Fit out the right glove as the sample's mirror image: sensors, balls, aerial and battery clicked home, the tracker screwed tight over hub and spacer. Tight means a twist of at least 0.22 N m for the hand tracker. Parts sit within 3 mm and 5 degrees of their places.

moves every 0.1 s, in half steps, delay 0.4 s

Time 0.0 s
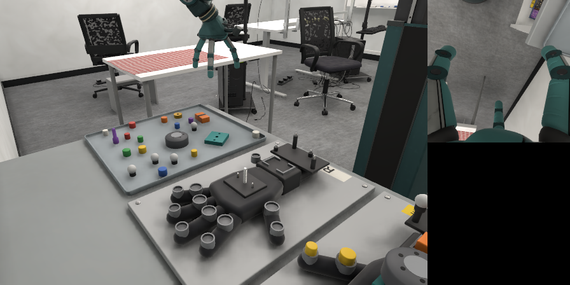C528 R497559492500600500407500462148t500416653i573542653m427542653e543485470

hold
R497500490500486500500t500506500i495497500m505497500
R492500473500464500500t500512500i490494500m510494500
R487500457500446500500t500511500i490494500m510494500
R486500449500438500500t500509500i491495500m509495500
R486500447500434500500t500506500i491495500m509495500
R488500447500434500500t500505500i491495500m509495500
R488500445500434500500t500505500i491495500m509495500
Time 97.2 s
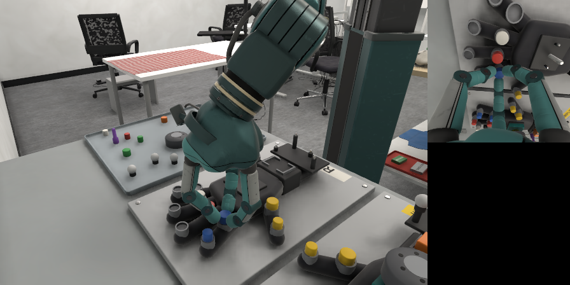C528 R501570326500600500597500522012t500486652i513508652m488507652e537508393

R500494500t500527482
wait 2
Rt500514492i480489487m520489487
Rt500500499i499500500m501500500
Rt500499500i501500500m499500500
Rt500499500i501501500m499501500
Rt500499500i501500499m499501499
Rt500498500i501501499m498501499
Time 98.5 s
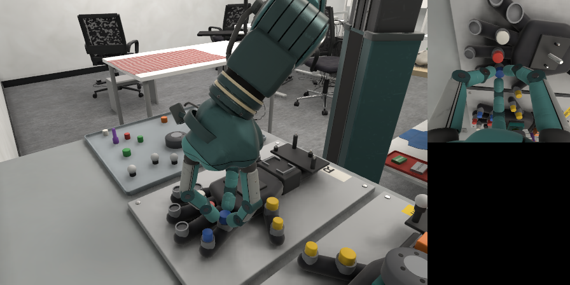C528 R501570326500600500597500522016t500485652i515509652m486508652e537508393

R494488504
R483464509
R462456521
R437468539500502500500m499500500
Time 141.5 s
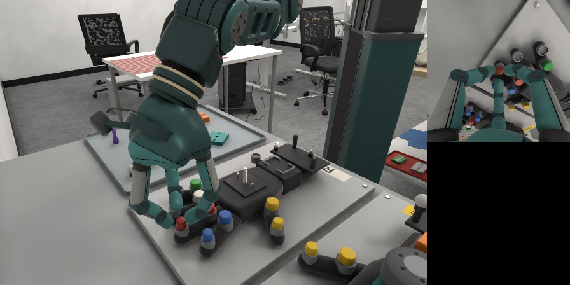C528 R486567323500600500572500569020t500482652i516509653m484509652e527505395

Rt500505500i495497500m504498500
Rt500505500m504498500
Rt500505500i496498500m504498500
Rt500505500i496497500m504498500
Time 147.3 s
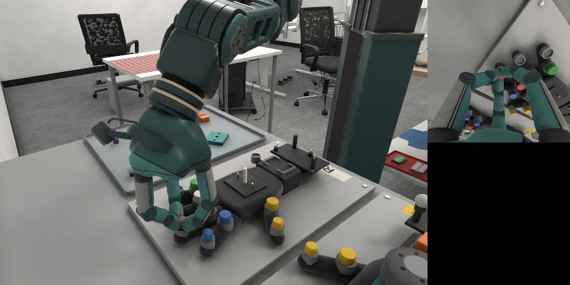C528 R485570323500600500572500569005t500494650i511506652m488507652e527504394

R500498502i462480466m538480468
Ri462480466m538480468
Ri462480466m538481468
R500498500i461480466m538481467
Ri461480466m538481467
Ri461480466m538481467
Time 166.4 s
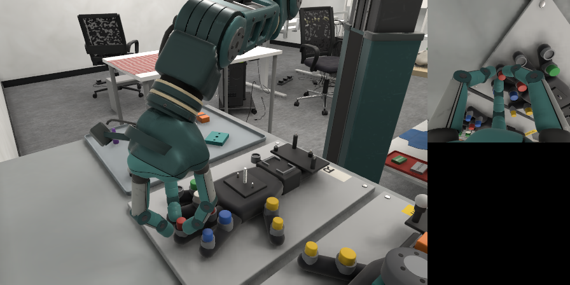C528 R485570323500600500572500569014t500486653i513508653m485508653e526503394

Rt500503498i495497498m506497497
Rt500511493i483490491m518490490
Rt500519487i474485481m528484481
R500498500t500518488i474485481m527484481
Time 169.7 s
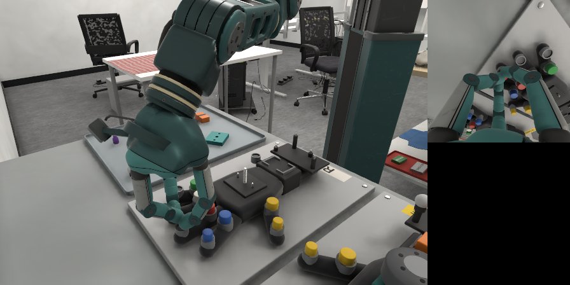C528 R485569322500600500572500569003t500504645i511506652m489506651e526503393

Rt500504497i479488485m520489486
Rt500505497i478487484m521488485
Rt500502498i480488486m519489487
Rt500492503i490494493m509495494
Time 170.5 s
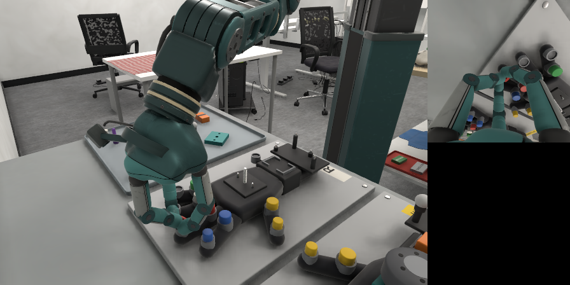C528 R484570321500600500572500569003t500504645i511506652m489506651e525501392

Ri503502501m498501501
hold
Ri499500500
R500498498
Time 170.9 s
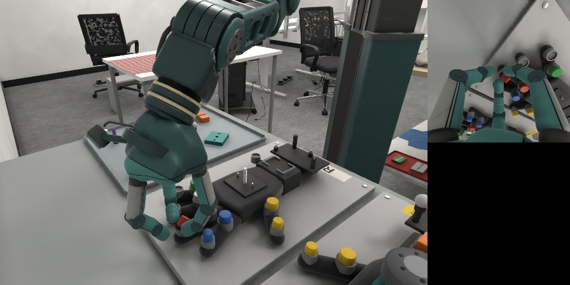C528 R484571322500600500572500569022t500481652i517510652m483510652e526501392

hold
hold
R500498500
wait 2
R508494503
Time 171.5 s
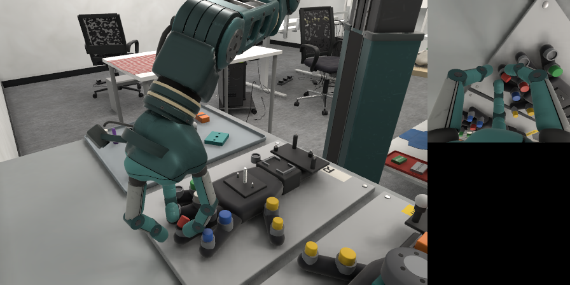C528 R484571321500600500572500569024t500480652i518510653m482510653e526501392

R513490507
R517490513500500498500
R517490517
R513498515
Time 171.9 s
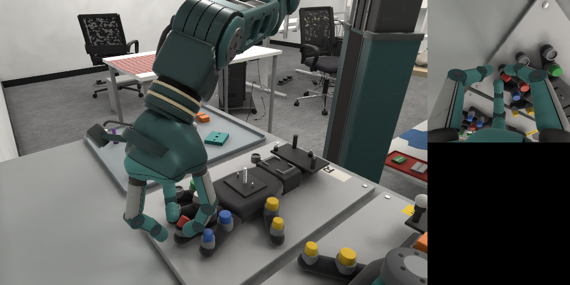C528 R484570321500600500573500569024t500480652i518510653m482510653e526501392

R507504509
R502506502
R500506500
R500506500
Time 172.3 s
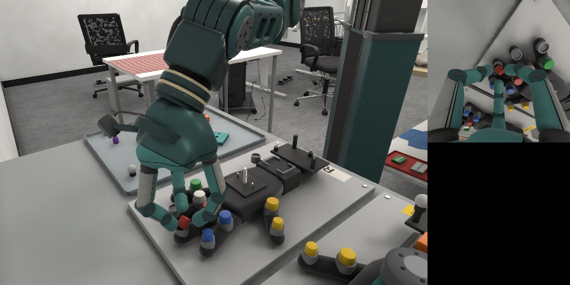C528 R487568324500600500573500569024t500480652i518510653m482510653e528507396

R500504500
R498504498
R498504498
R498504498
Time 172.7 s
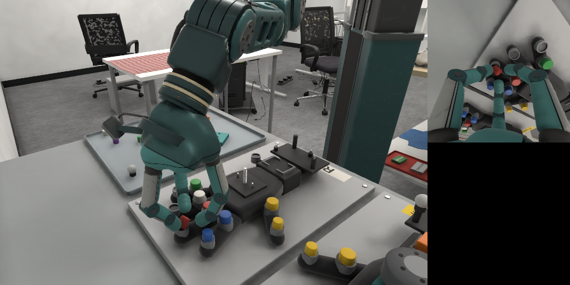C528 R488569325500600500572500569024t500480652i518510653m482510653e529508397

R498504498
hold
hold
hold
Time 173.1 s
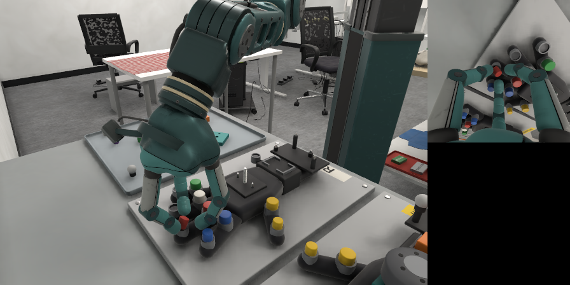C528 R488570324500600500572500569024t500480652i518510653m482510653e529508396

R498498498
R494496496
R492490495
R494484500
R496482500
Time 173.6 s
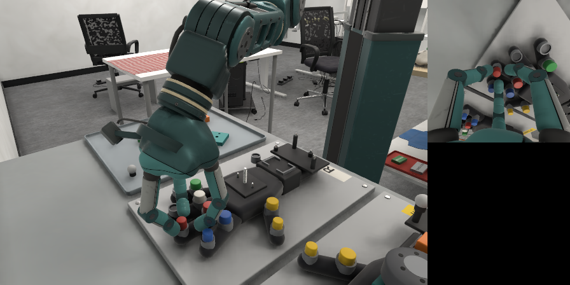C528 R488571324500600500572500569024t500480652i518510653m482510653e528507396

R498484502
R500488502
hold
hold
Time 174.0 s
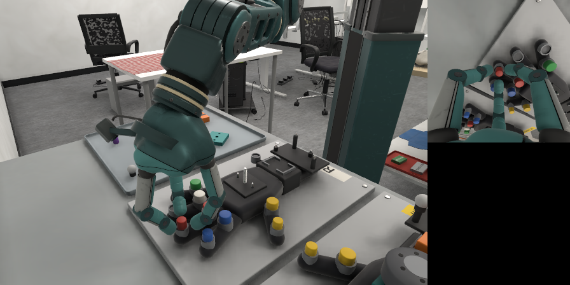C528 R487569323501600500572500569024t500480652i518510653m482510653e527506395

hold
Rt500504501i495497500m505497500
hold
Rt500505500i495497500m505497500
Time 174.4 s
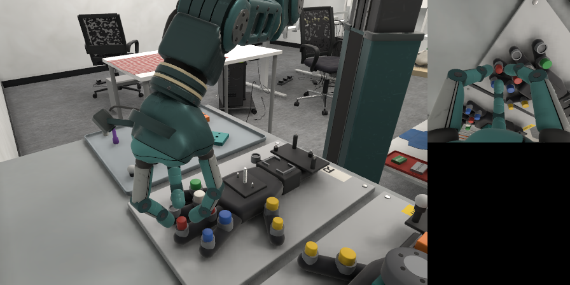C528 R486566324501600500572500569024t500480652i518510653m482510653e527506395

Rt500506499i494497499m505497499
Rt500506500i495497500m505497500
Rt500505500i495497500m505497500
Rt500505500i495497500m504497500
R500500500t500506500i495497500m505497500
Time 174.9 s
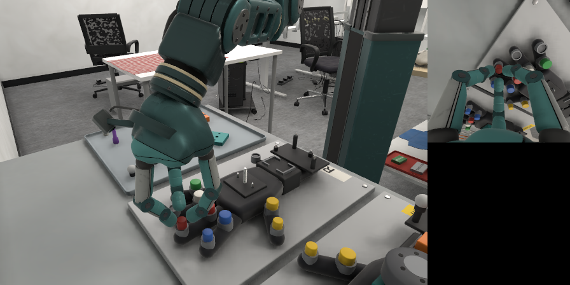C528 R486566324501600500572500569015t500484653i513508653m487508653e527506395

Rt500504499i498499499m503499499
Rt500505498i493496497m506496497
Rt500505497i492496496m507496496
hold
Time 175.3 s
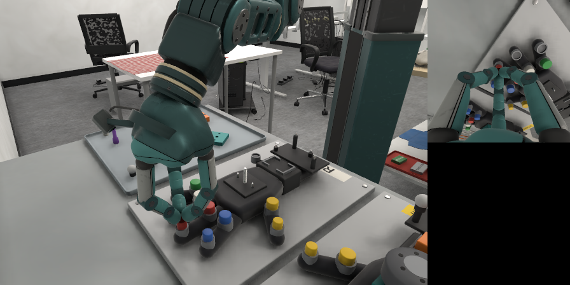C528 R486566324500600500572500569002t500490653i508504653m492505653e527506395

hold
R500502500
R500506500
R500510500
R500512500
R502518502
R502524502
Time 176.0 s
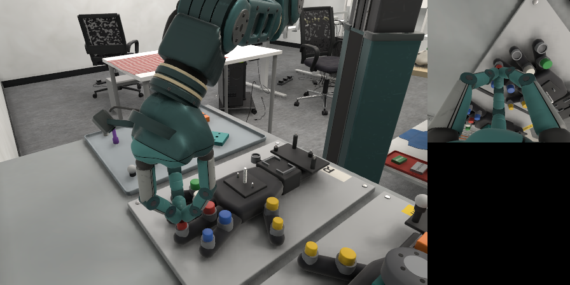C528 R486567323501600500572500569000t500492653i506504654m493504653e527506395

hold
Ri494497497
Rt500504498
hold
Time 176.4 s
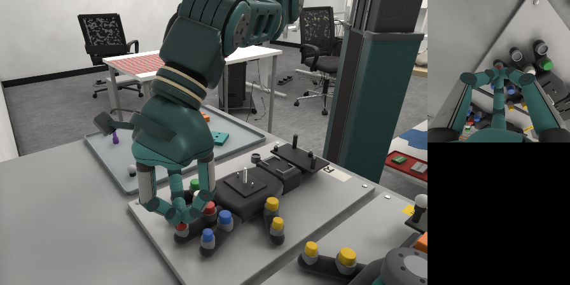C528 R486567324500600499572501569000t500492653i506504653m493504653e527505395

R504522500
R504528502t500506497i491495496m509495495
R506536504t500507497
R506542506i490494496m510494495
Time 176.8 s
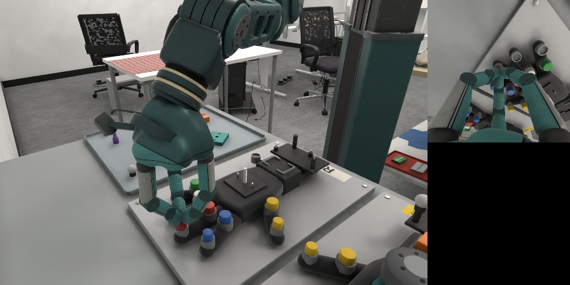C528 R486568324500600499573501569000t500492653i506504653m493504653e527505395

R508546507
R508548507
R507552509
hold
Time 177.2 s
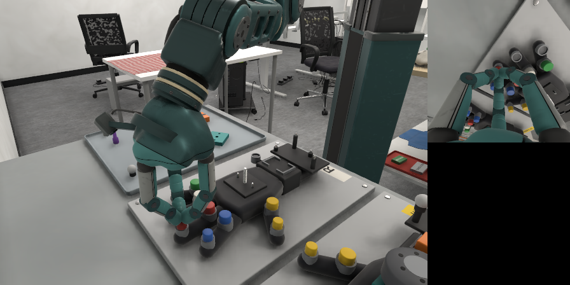C528 R486568324499600499572501569000t500493653i506504652m493504653e527506395

hold
R504532502
R500514498
R500502494
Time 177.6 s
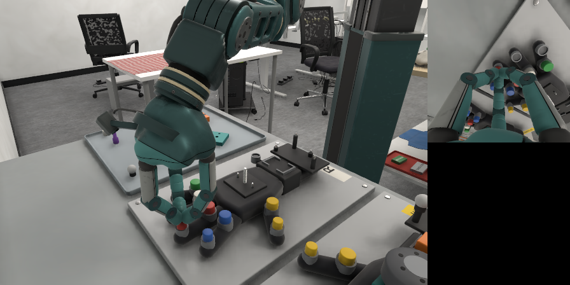C528 R486568324499600498572503569000t500493653i506504652m493504653e528506396

R500494496i491495495
R502496498i490494494
Rt500508496m510494494
Rt500509495i489493493m511493493
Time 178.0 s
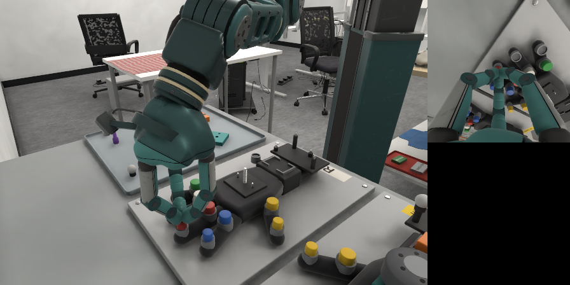C528 R486568324499600499572501569000t500493653i506503653m493504654e527506395

Rt500510495i487493492m512493492
Rm513493492
Rt500505496i493496494m507496494
Rt500495499i503502498m497502498
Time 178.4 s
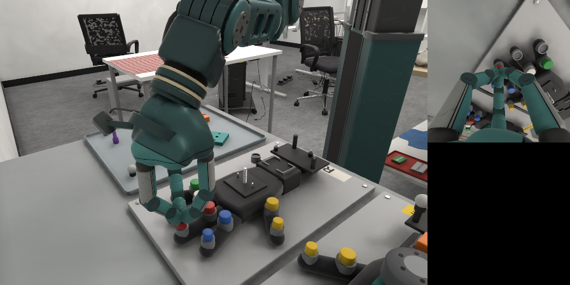C528 R487567323500600500572500569000t500492653i506503653m493504654e527506395

Rt500489499i510506499m490506499
R500500502t500489500i510506500
hold
Rt500498501i503502501
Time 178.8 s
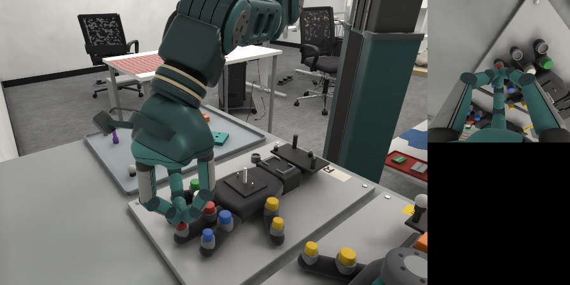C528 R486567323501600500572500569000t500492652i506504653m493504653e527506395

hold
R500502500
R500514500
R500526500
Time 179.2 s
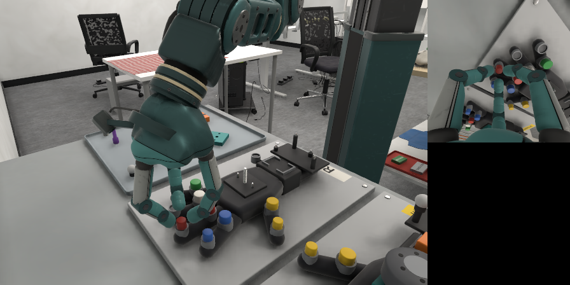C528 R486567323500600500572500569020t500481652i516509652m484509652e527506395

R500520500
hold
R500500500
hold
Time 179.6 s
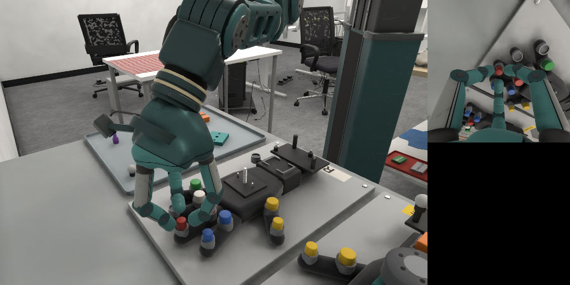C528 R486569323501600500573500569021t500481653i516509653m484509652e527506395

Rt500504500i497498500m502499500
Rt500506500i495497500m504498500
Rt500506500
Rt500506500i495497500m504498500
Rt500501499i499499499m504498500
Rt500500499m504498500
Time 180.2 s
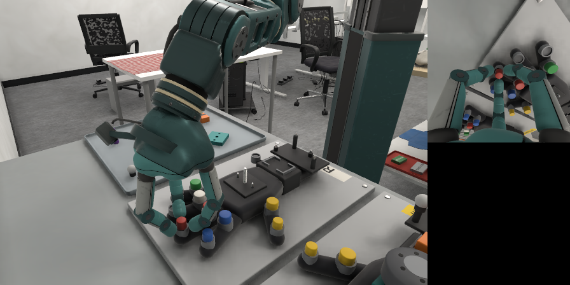C528 R486570323500600500572500569020t500482653i516509653m484509652e527505395

Rt500507497i493496496m505497497
Rt500515493i483490490m513492491
Rt500518491i478487487m518490488
R500498500i479488487
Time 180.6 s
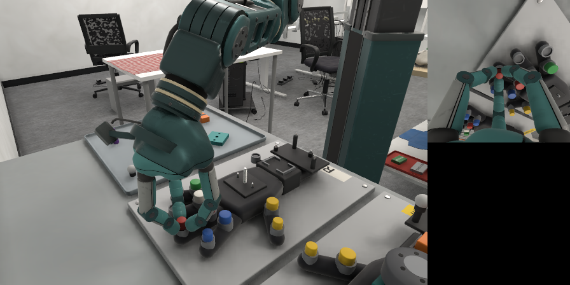C528 R486570323500600500572500569011t500487653i512507654m488507653e527505395

R502494500
hold
hold
hold
